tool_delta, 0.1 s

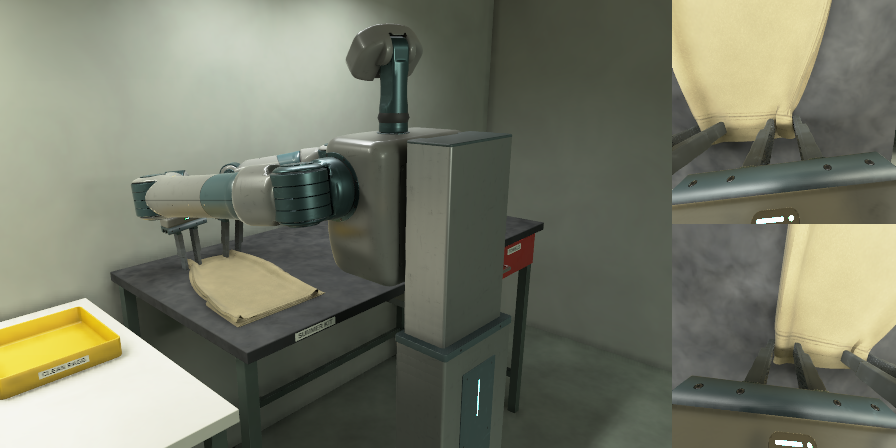R -351 556 1667, -7 100 -6, -71 -9 -70, 35. L -458 556 1568, 7 100 7, -71 10 -70, 35. Base. Camera 1432, 0 27 96, 100 2 0

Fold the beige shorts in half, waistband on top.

R499503502499501500495 L500497504501500500495 B500500500
